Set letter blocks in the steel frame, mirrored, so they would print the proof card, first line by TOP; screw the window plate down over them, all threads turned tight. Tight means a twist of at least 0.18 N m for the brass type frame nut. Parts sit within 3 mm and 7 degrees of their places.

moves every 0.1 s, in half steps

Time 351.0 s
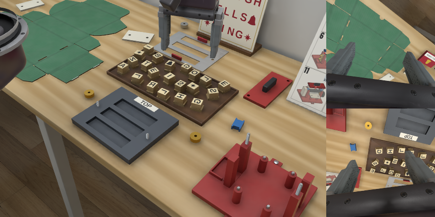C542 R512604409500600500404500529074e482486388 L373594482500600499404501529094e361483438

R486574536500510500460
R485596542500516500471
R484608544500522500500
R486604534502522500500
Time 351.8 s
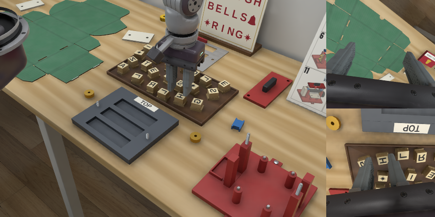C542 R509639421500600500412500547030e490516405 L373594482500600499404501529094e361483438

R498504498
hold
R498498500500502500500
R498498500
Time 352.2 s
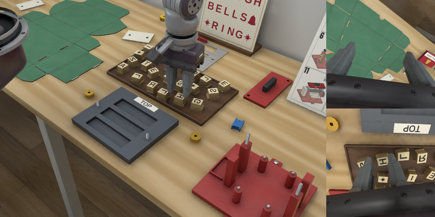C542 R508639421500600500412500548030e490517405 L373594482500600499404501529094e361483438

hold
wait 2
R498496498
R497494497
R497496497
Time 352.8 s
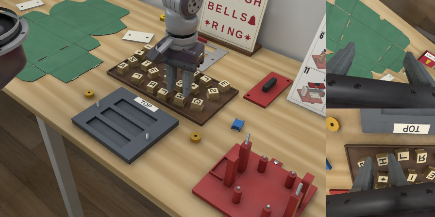C542 R508639421500600500412500548030e490516405 L373594482500600499404501529094e361483438

hold
hold
hold
R499510504
R500522508500498498500
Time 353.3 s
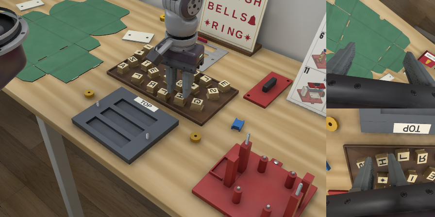C542 R508641422500600500412500547030e491518405 L373594482500600499404501529094e361483438

R500528508
R501530506
R500528502
R498520500
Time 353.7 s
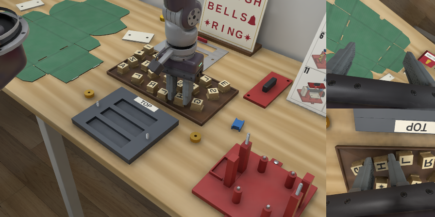C542 R509647423500600500412500547030e491524407 L373594482500600499404501529094e361483438

R498510500
R498502498500500500470
hold
hold
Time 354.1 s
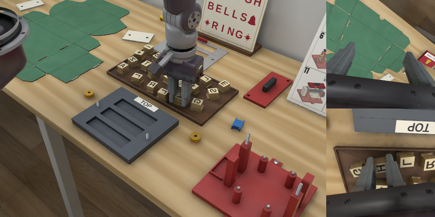C542 R509648423500600500412500547023e492526407 L373594482500600499404501529094e361483438

hold
R498496500
R498482500
R496468499500498500500
R491460496500490500500
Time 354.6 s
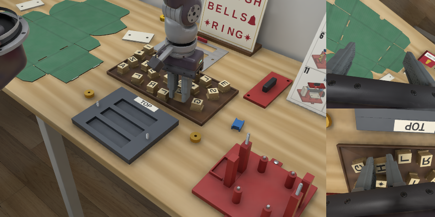C542 R509644423500600500411500545023e491522407 L373594482500600499404500529094e361483438

R484460497500480500500
R478470497500456502500
R472482496500432502500
R470490496502414500500
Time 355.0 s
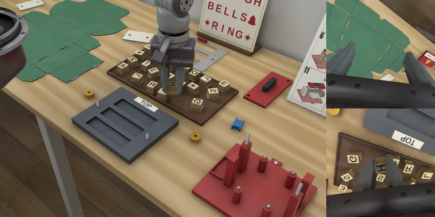C542 R504638422500600500400500507023e488516407 L373594482500600499404501529094e361483438

R466492495502404500500
R461492493500406500500
R450492493500416500500
R431494489502436498500
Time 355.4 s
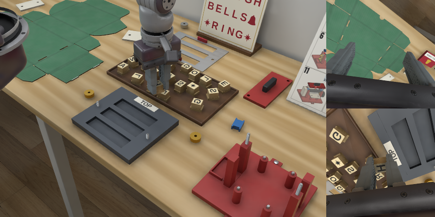C542 R494637421500600500417501444023e484513408 L373594482500600499404500529094e361483438

R412496489505456495500
R410498490508468490500
R424500491511476488500
R450504495510484492500
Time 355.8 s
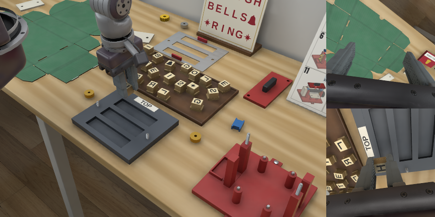C542 R476638419507599507433510426023e472511412 L373594482500600499404501529094e361483438

R472508496505492497500
R489506495
R498502498
hold
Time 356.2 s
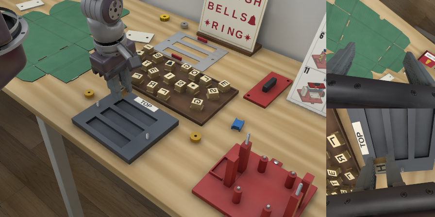C542 R474639419508599509435512425023e470512414 L373594482500600499404501529094e361483438

hold
R498506502502500498500
R497514503
R497516503
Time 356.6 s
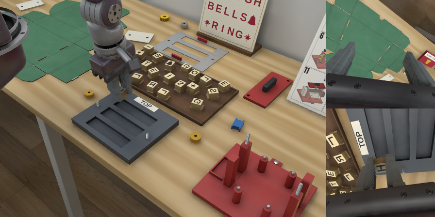C542 R474641420508599510435513425023e470514414 L373594482500600499404501529094e361483438

R499516504
R500514502
R498514500
R498512500
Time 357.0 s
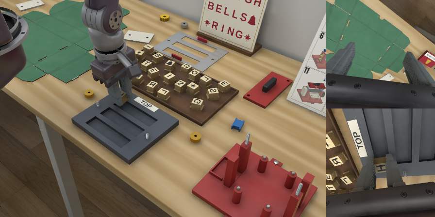C542 R474645420508599510435513425023e470518416 L373594482500600499404501529094e361483438

R498508500
R497506497
R497502497500500502500
R498500498494500507500
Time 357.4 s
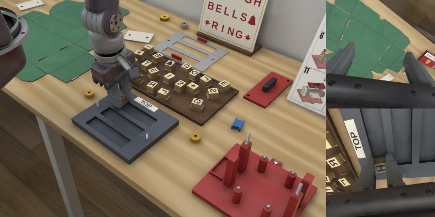C542 R473646420507599509435511425023e470520416 L373594482500600499404501529094e361483438

R500502500488500510500
R500506500488500510500
R500506500492500507500
R500504502497500503500
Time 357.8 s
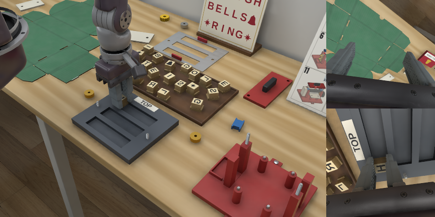C542 R474647421501600501434501425023e472521417 L373594482500600499404501529094e361483438

R498502502
hold
R498500500500500500500
hold
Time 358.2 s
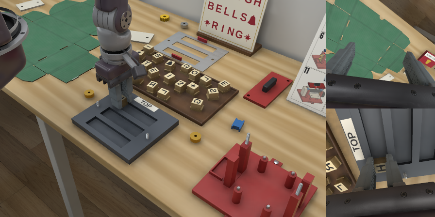C542 R473648421500600501434501424023e472521417 L373594482500600499404501529094e361483438

hold
R500498500500500500510
R500498500500500500507
hold
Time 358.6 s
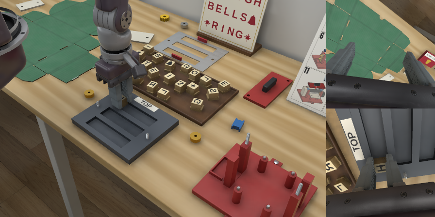C542 R473648421500600500434500424023e472521417 L373594482500600499404501529094e361483438

hold
hold
R498500498
R498492498
R498478498
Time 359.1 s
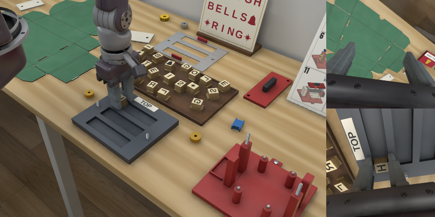C542 R473647421500600501434501424030e472521417 L373594482500600499404501529094e361483438

R507468497500502500500
R519468498500506500500
R541474499500514500500e531476488 Le500504502
R572480497498524502500
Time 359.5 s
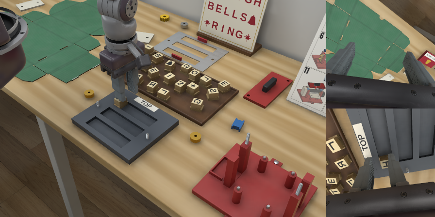C542 R478641421501600501430501428030e475515415 L373594482500600499404501529094e361483438

R595488498498536502500
R605494498500546500500
R601496498500564498500
R586498499500584498500
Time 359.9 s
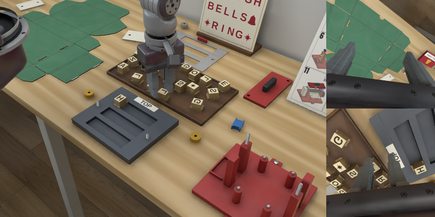C542 R500639421500600500409500458030e487515407 L373594482500600499404501529094e361483438

R572498499500592500500
R562498499498592500500
R556498498498578498500
R552498497500558498500
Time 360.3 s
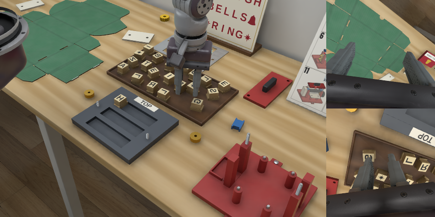C542 R515639421500600500403500522030e494518403 L373594482500600499404501529094e361483438

R537504498500534498500
R516512500500514498500
R504514501
hold
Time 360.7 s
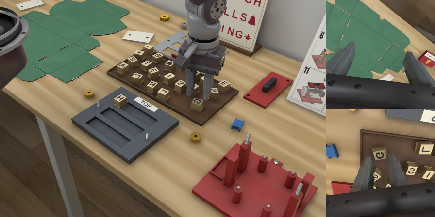C542 R520642421500600500407500538030e496522402 L373594482500600499404501529094e361483438

hold
R498496498500500500500
hold
R498498500
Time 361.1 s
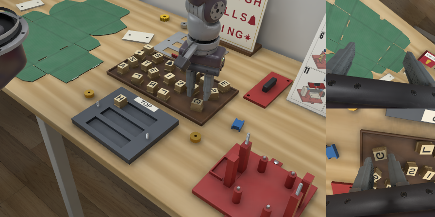C542 R520642421500600500407500538030e496522402 L373594482500600499404501529094e361483438

hold
hold
R498498500
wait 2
R496510499500498500500
R497522497
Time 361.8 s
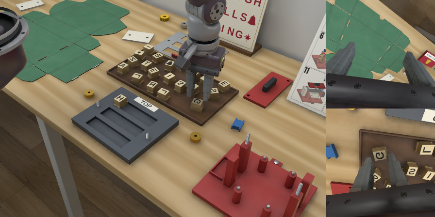C542 R520643421500600500407500537030e496523402 L373594482500600499404501529094e361483438

R497526497500498500500
R498524498
R498514498
R498502498500500498470
